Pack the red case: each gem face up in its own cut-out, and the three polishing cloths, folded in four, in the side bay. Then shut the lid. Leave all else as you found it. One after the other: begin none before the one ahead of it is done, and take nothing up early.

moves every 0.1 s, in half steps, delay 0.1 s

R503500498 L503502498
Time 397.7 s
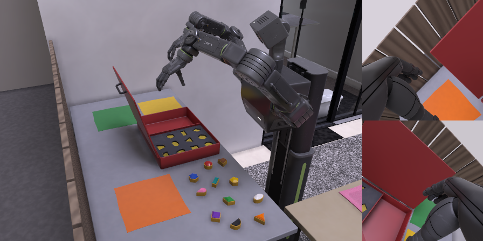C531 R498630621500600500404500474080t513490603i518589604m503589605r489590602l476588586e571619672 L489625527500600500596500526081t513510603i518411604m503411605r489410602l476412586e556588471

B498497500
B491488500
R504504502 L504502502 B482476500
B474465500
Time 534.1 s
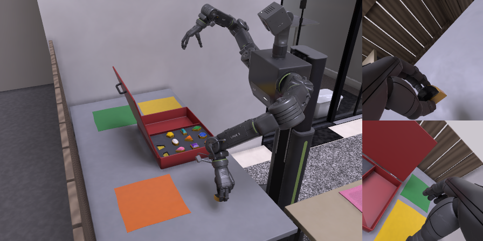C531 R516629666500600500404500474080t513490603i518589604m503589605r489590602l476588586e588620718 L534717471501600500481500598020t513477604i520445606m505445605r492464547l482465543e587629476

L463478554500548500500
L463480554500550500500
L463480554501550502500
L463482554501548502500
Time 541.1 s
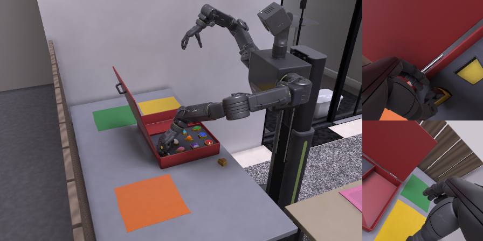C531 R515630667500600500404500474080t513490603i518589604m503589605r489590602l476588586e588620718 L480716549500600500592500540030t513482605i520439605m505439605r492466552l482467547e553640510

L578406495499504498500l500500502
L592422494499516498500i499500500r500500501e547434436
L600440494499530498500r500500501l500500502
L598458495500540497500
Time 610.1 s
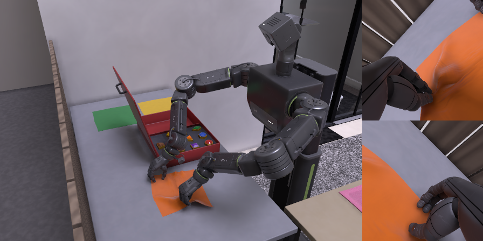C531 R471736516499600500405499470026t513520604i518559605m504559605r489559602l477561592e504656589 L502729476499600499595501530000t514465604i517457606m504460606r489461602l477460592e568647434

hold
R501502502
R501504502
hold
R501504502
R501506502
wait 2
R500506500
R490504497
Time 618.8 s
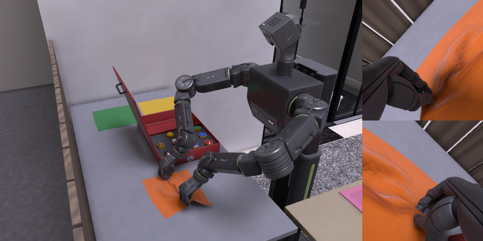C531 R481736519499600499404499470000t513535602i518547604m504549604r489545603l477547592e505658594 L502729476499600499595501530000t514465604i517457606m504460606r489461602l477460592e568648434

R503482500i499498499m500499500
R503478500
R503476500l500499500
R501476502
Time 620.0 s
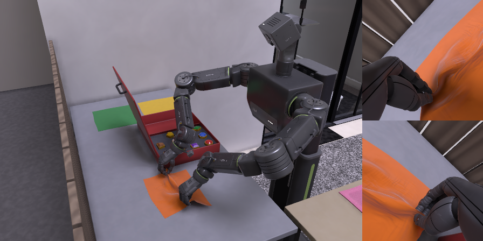C531 R481730519499600499404499470000t513535602i517547604m504548604r489545603l477546592e504655596 L502729476499600499595501530000t514465604i517457606m504460606r489461602l477460592e568648433

R496472498 L492478496
R493460498e496470501 L488464494
R492454499 L488458494500502500500
R492452499 L486454495
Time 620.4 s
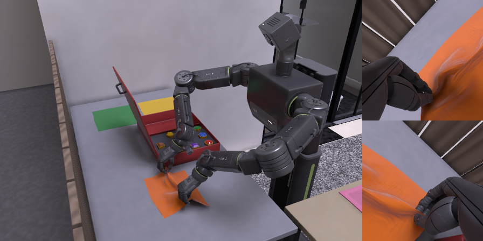C531 R480725519499600499405499470000t513535602i517547604m504548604r489545602l477546592e504651596 L500725475499600499595501530000t514465604i517457606m504460606r489461602l477460592e568645433

R492452499 L485454493
R492452499 L485454493
R490452497 L487454492e503466498
R492450496 L487454492e503468498
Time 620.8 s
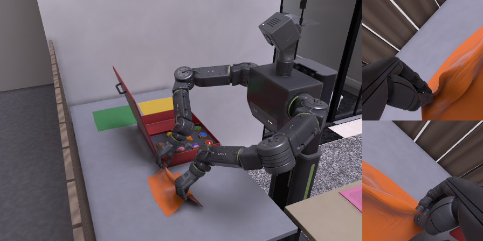C531 R478717519499600499405499470000t513535602i517547604m504548604r489545602l477546592e503647597 L498717474499600499596501529000t514465604i517457606m504460606r489461602l477460592e569641432

R492450496 L487452492e501464502
R492452499 L488454494
R492454499 L486454495
R492450499501500502500e502468499 L486452495
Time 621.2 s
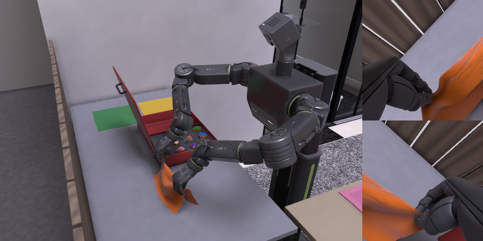C531 R477710518499600499404499470000t513535602i517547604m504548604r489545602l477546592e503644598 L496710473499600499596501529000t514465604i517457606m504460606r489461602l477460592e570636432

R493454498 L488454494501500502500
R496466498 L491468494
L495482496
R500492500 L497492500500500500500
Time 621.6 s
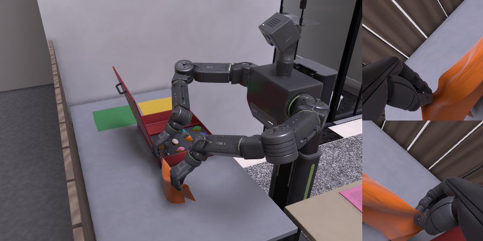C531 R476704518499600500405499470000t513535602i517547604m504548604r489545602l477546592e503640598 L494704472499600500596501529000t514465604i517457606m504460606r489461602l477460592e570633432

hold
hold
hold
L503502500
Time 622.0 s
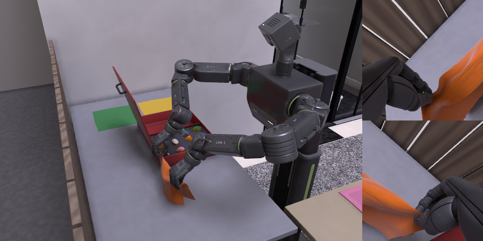C531 R476704518499600500405499470000t513535602i517547604m504548604r489545602l477546592e503639598 L494704472499600500596501529000t514465604i517457606m504460606r489461602l477460592e570633432

hold
hold
hold
hold
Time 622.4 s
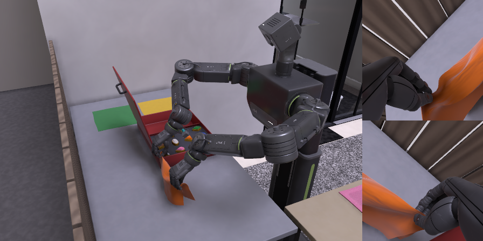C531 R476704518499600500405499470000t513535602i517547604m504548604r489545602l477546592e503639598 L494704472499600500596501529000t514465604i517457606m504460606r489461602l477460592e570633432

hold
hold
hold
hold
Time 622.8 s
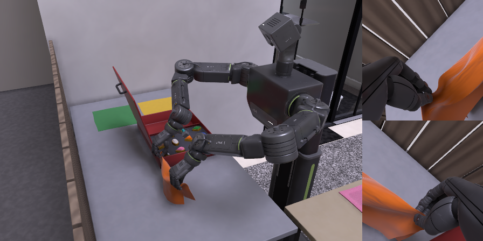C531 R476704518499600500405499470000t513535602i517547604m504548604r489545602l477546592e503639598 L494704472499600500596501529000t514465604i517457606m504460606r489461602l477460592e570633432

hold
hold
hold
hold
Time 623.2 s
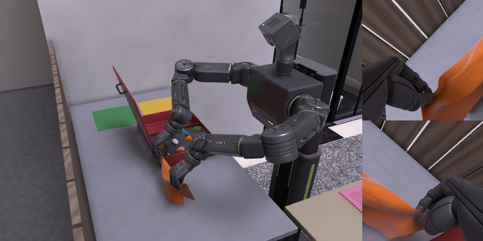C531 R476704518499600500405499470000t513535602i517547604m504548604r489545602l477546592e503639598 L494704472499600500596501529000t514465604i517457606m504460606r489461602l477460592e570633432

hold
R512504506 L514504505
R526510511 L526508508
R536516516 L537514513
R542520516 L543520515
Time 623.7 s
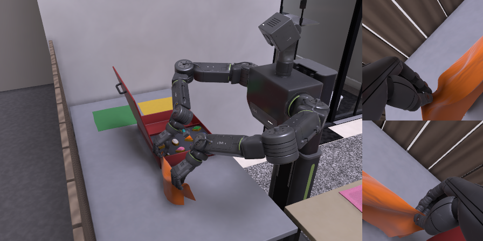C531 R478704519499600500404499470000t513535602i517547604m504548604r489545602l477546592e503640599 L496705473499600500596501529000t514465604i517457606m504460606r489461602l477460592e571633431

R545524517 L545526517
R546530518 L546530518
R546534518 L546536518
R547540520e500506503 L549540519e505516494
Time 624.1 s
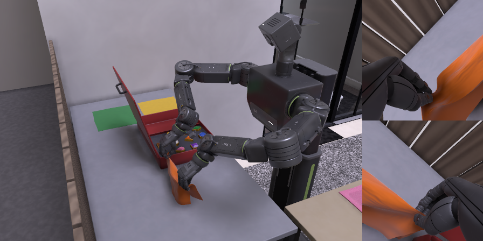C531 R485708521498600500405499470000t513535602i517547604m504548604r489545602l477546592e504643601 L503709475499600500596501529000t514465604i517457606m504460606r489461602l477460592e573636430

R549544519e499496496 L549544519
R549548519e500500493 L549548519e500514497
R549550519e499512496 L549550519e502530493
R547552520 L547552520e500532497
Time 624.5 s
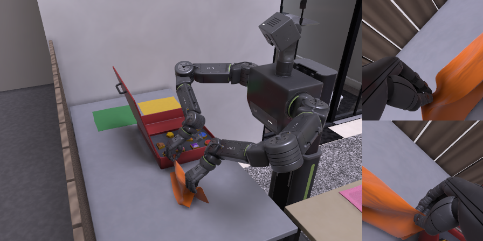C531 R492715524498600500404498470000t513535602i517547604m504548604r489545602l477546592e504643601 L510716478499600500596501529000t514465604i517457606m504460606r489461602l477460592e573639429

R547554520 L547554520
R547554520 L547554520
R547552520 L547552520
R547552520 L549552519
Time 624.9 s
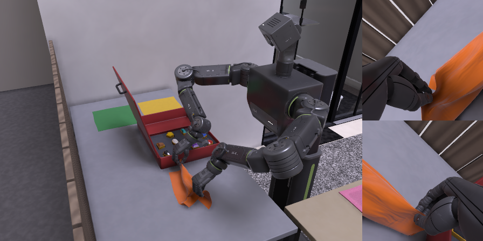C531 R498723527498600500404499470000t513535602i517547604m504548604r489545602l477546592e504649601 L517724481499600500596501529000t514465604i517457606m504460606r489461602l477460592e573645429

R547548517e504532495 L547550517
R545546517e504528495 L545546517
R542540516e504524495 L542540516
R539534516 L539534516
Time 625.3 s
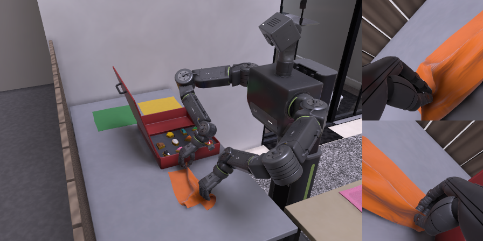C531 R505730530499600500405499470000t513535602i517547604m504548604r489545602l477546592e504653601 L524731483499600500596501529000t514465604i517457606m504460606r489461602l477460592e574651430

R535528514 L535528514
R528520511 L528520511
R519514506 L519512509
L511508504
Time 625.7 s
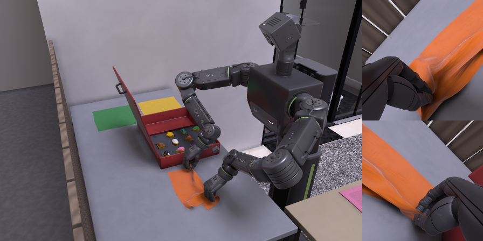C531 R509733531499600500404499470000t513535602i517547604m504548604r489545602l477546592e505656601 L528734485499600500596501529000t514465604i517457606m504460606r489461602l477460592e574653430

hold
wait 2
R501500502
Rl500501500 Lt502479490i499513494m500507496
Rt500498501i500502501m500503501r500504500l499505500 Lt501488494i500505497m500500498r500494501l498495501
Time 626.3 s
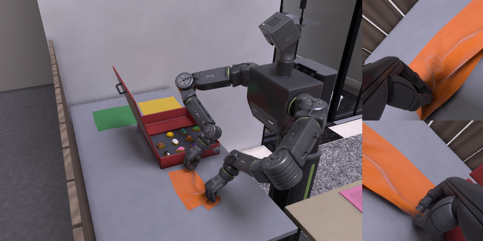C531 R510734532499600500405499470000t513535602i517547604m504548604r489545602l477546592e505657600 L528734485499600500596501529000t513465604i517456606m503460606r489461602l477460592e574654430

Rt500488502i501510501m499510501r500511500l499511500 Lt500505499i501491500m500487500r498483502l497484501
Rt500481502i501515501m499514501r500514500l500514500 Lt500518501i501484501m500476502r499477501l499479500
Rm500511500r501510500l500511500 Lt499521501i500482499m500481500r500485500l501481499
Ri500507500r500509500l501509499 Lt499515501i500488499r502492499l503492499
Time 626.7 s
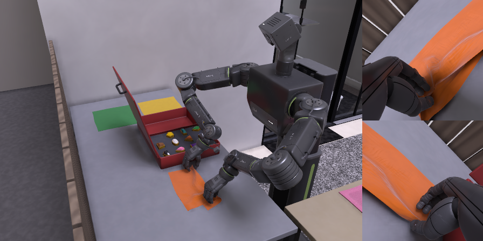C531 R510734532499600500405499470029t513519604i518561605m503561605r489559602l476560592e505657601 L528734485499600500596501529026t513479605i517441606m503440606r488441603l475440592e574654430

Rt500496500 Lt500506500i500495499r501496499l502495499
Lr501497499
Rl500501500 Ll500498500
hold
hold
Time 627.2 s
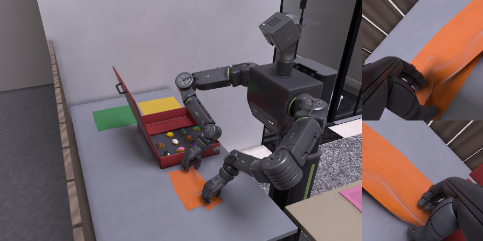C531 R510734532499600500405499470035t513515604i518563605m504563605r489564603l477566591e505657601 L528734485499600500596501529036t513485604i517437605m503437605r490436602l477435592e574654430

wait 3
R503500500 L503498500
R503486500 L503486500
R503470500 L503468500
R500448500e494456505 L501448502e503462490
R500430500e489428496 L501430502e506450488
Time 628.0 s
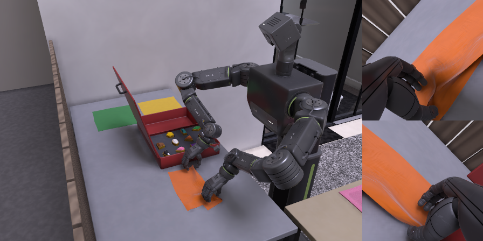C531 R510730531499600500405499470035t513515604i518563605m504563605r489564603l477566591e505655601 L529731485499600500596501529036t513485604i517437605m503437605r490436602l477435592e575652429

R501418502e488404487 L501420502e506442491
R503418500 L503418500
R503438500e497414482 L503438500
R503464500
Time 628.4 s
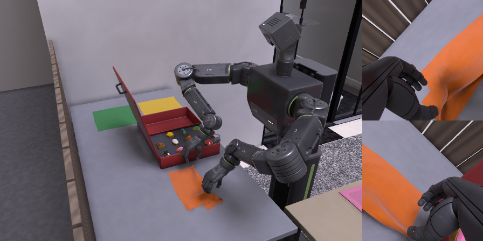C531 R510718531498600500405498470035t513515604i518563605m504563605r489564603l477566591e503642600 L529719485499600500596501529036t513485604i517437605m503437605r490436602l477435592e576644427

hold
hold
hold
L501500502
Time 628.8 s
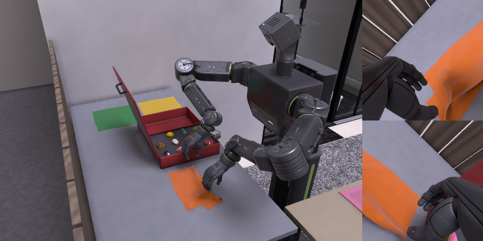C531 R510716531499600500405499470035t513515604i518563605m504563605r489564603l477566591e503638599 L529717485499600500596501529036t513485604i517437605m503437605r490436602l477435592e576643427

R501500502500498500500t500502500i500498500m500498500r500497500l500498500 L501502502
R502498503500488500500t500504500m500499500 L501510502500496500500
R502496506500474500500t500502500m500499500l500498500 L501518502500490500500
R502492509500462500500t500503500i500499500 L500522503500484500500
R503490510500456500500t500499500m500499500 L500522503500482500500
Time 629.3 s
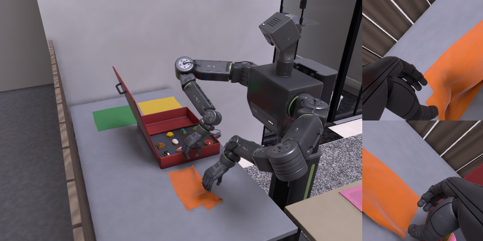C531 R510716532499600500408499461030t513518604i518561605m504562605r489561603l477563591e504636602 L528719485499600500594501533036t513485604i517437605m503437605r490436602l477435592e575645428

R502488509500454500500t500499500 L500522503500482500500e481514514
R502490509500454500500e516494563 L500522503500482500500e477502519
R500490510500454500500e518506569 L500520503500482500500e473498520
R501490512500454500500e522514573 L500520503500482500500e474496522
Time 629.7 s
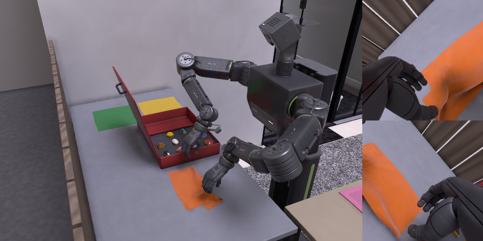C531 R510714533499600500420499440031t513518604i518561605m504561605r489561603l477563592e506635610 L528722486499600500591500542036t513485604i517437605m503437605r490436602l477435592e572646430

R501488512500452500500e524512569 L500520503498482501500e470496527
R501488512500452500500e525510564 L500520503498482501500e471492524
R500488510499454498500e524508559 L500520503500480500500e465490531
R500490510499454498500e524504552 L500520503500480500500e467484529
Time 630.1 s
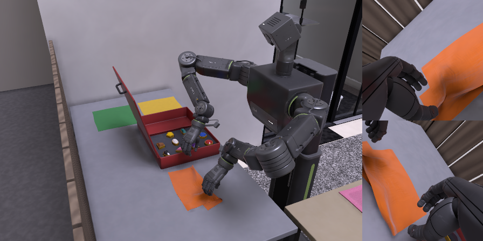C531 R510712535499600500437500422031t513517604i518561605m504561605r489561603l477563592e509637620 L528725486499600500586501550036t513485604i517437605m503437605r490436602l477435592e567645434

R500490510499454498500 L500520503500480500500e465482531
R500490510498456501500e518488534 L500518503500482500500e467482532
R500492507498468501500e512490523 L500514503e473488525
L501508502e486492515
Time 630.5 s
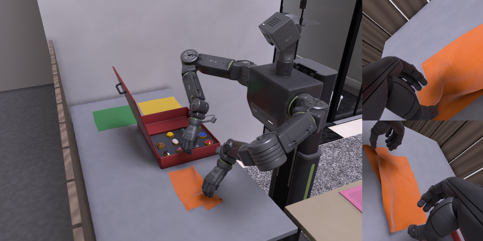C531 R510710536499600500457499410031t513517604i518561605m504561605r489561603l477563592e512636626 L527727486499600500581501558036t513485604i517437605m503437605r490436602l477435592e562643439

R501498502500492500500 Le493494508
hold
hold
hold
